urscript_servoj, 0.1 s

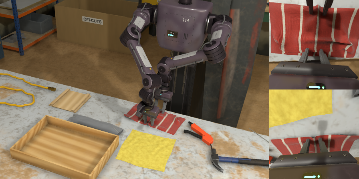R joints 85 -2 -124 54 -64 27 -24, 507 -21 16, -22 2 -98, -11 -99 0, 30. L joints 86 7 -120 103 -61 -22 -2, 374 -5 15, 20 -1 -98, -12 -99 -1, 37. Torso joints 763. Base. Camera 1888 413 1114, -80 -30 -53, -37 93 3
servoj([1.4911, -0.0347, -2.1619, 0.9404, -1.1251, 0.4655, -0.4223]) # right
rq_move(184) # right
servoj([1.5089, 0.1199, -2.0961, 1.8042, -1.0686, -0.3814, -0.0320]) # left
rq_move(168) # left
set_torso([0.763])
set_base([0.000, 0.000, 0.0000])

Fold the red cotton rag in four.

servoj([1.4881, -0.0383, -2.1647, 0.9331, -1.1246, 0.4690, -0.4250]) # right
rq_move(185) # right
servoj([1.5017, 0.1215, -2.1024, 1.7973, -1.0564, -0.3843, -0.0405]) # left
rq_move(176) # left
set_base([0.000, 0.000, 0.0003])
